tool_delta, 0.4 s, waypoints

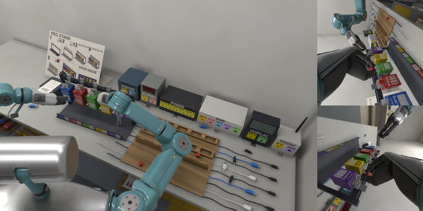R -177 703 745, 21 67 71, -96 -1 29, 9, tips 17 35 124, 22 59 125, 4 59 125. L -408 704 736, 22 66 72, -97 12 18, 9, tips 15 -34 124, 21 -58 125, 4 -59 126. Base. Camera 948, 3 70 72, 100 -5 0

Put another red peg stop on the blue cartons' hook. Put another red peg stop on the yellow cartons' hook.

R518525503501470504491t501509497i499494498m500496498 L492530526506472503491t500491497i500506498m500504498 B500500500
